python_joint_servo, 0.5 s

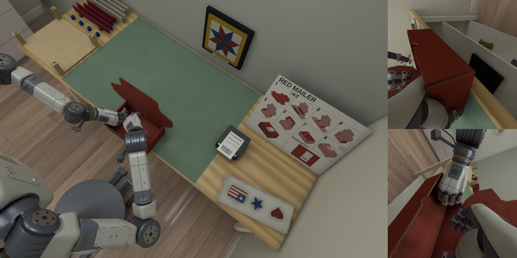R joints 27 35 -29 119 55 -72 -47, 517 -117 903, 48 -2 -88, 10 99 3, 48, tips 15 15 125, 21 79 126, 4 78 126, -12 80 122, -27 81 110. L joints 67 36 -103 114 8 -48 3, 532 38 829, 78 16 -60, -6 98 18, 4, tips 13 -39 123, 20 -58 125, 4 -57 124, -13 -55 121, -27 -56 108. Torso joints 682. Base. Camera 313 -511 1837, 34 20 -92, 60 -80 5
right.servo_j([0.473, 0.616, -0.515, 2.071, 0.961, -1.254, -0.822])
right.gripper.move(0.048)
right.move_thumb(0.015, 0.015, 0.125)
right.move_index(0.021, 0.079, 0.126)
right.move_middle(0.004, 0.078, 0.126)
right.move_ring(-0.012, 0.080, 0.122)
right.move_little(-0.027, 0.081, 0.110)
left.servo_j([1.178, 0.637, -1.790, 1.996, 0.131, -0.836, 0.045])
left.gripper.move(0.004)
left.move_thumb(0.013, -0.039, 0.123)
left.move_index(0.020, -0.058, 0.125)
left.move_middle(0.004, -0.057, 0.124)
left.move_ring(-0.013, -0.055, 0.121)
left.move_little(-0.027, -0.056, 0.108)
torso.move(0.682)
base.move(0.000, 0.000, 0.000)

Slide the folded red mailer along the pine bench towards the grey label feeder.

right.servo_j([0.275, 0.785, -0.321, 2.311, 0.717, -1.296, -0.488])
right.move_ring(-0.012, 0.079, 0.122)
left.servo_j([1.225, 0.606, -1.794, 1.863, 0.218, -0.717, -0.010])
left.gripper.move(0.000)
left.move_thumb(0.017, -0.069, 0.108)
left.move_index(0.020, -0.042, 0.118)
left.move_middle(0.004, -0.050, 0.121)
left.move_ring(-0.012, -0.052, 0.120)
